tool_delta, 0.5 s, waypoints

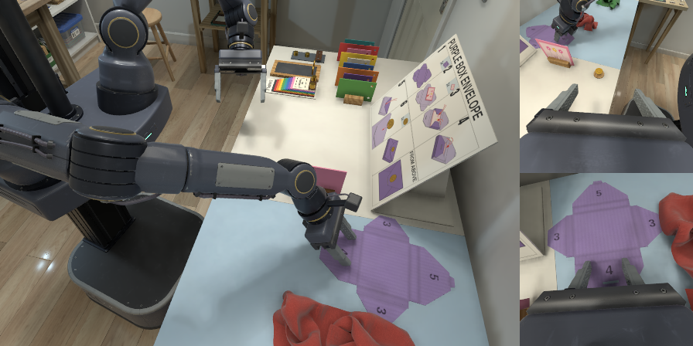R 196 633 342, 58 78 -22, -35 0 -94, 56. L -46 502 705, 1 57 -82, -100 0 -1, 104. Base. Camera 650, 1 75 66, 100 -1 0

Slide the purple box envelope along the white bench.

R454504471500498500501 L500500500500500500500 B500500500
